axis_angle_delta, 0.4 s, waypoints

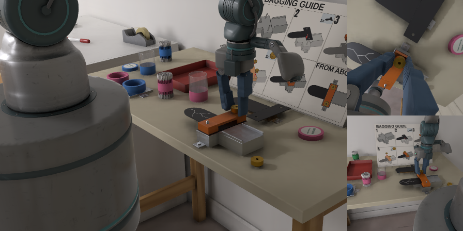R 476 -102 62, 0 0 -100, 7 -100 0, 26. Camera -360 -749 514, 63 67 -40, 71 -70 -6

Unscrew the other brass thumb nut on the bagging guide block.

position: 0.3 0.1 0.1; rotation: 0.00 0.00 1.00 13.6; gripper: 1.5
